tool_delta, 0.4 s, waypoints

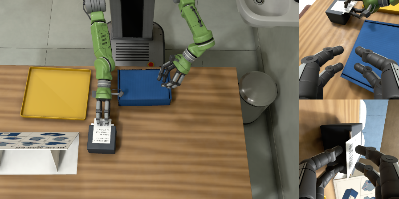R -146 1504 542, -1 35 -94, 0 -94 -35, 22, tips 18 -19 146, 18 19 146, -18 19 146, -18 -19 147. L 123 1401 689, -60 66 -45, -41 22 88, 20, tips 18 18 147, 18 -18 147, -18 -19 146, -18 18 147. Base. Camera 2399, 4 92 40, 100 -4 0

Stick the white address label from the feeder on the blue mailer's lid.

R500500501500500500490t500505500i500494500m500495500r500505500 L500500500500500500501t500500500i500500500m500500501r500500500 B500500500
